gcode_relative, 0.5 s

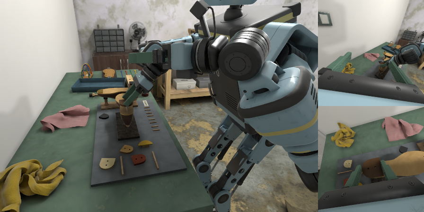R 528 29 183, 68 0 -73, 0 -100 0, 56. L 478 296 404, 61 -78 -17, -79 -59 -14, 110. Base. Camera 574 749 501, -22 -87 -44, -97 24 1

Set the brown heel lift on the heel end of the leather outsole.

T1 G91 G1 X-0.2 Y-0.2 Z-7.7 A0.0 B0.0 C0.0 S47.0
